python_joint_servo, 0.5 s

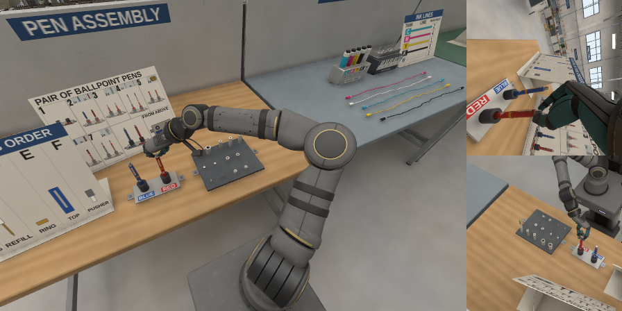R joints 65 51 94 109 -22 34 -71, 495 158 152, 45 15 -88, 1 99 17, 3, tips 13 27 105, 13 50 106, 6 37 62. Torso joints 493. Base. Camera 11 124 614, 60 -29 -74, -44 -90 0
arm.servo_j([1.132, 0.889, 1.648, 1.907, -0.382, 0.585, -1.246])
arm.gripper.move(0.003)
arm.move_thumb(0.013, 0.027, 0.105)
arm.move_index(0.013, 0.050, 0.106)
arm.move_middle(0.006, 0.037, 0.062)
torso.move(0.493)
base.move(0.000, 0.000, 0.000)

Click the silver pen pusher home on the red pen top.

arm.servo_j([1.131, 0.887, 1.654, 1.897, -0.379, 0.596, -1.244])
arm.gripper.move(0.000)
arm.move_thumb(0.013, 0.031, 0.104)
arm.move_index(0.014, 0.047, 0.105)
arm.move_middle(0.005, 0.037, 0.060)
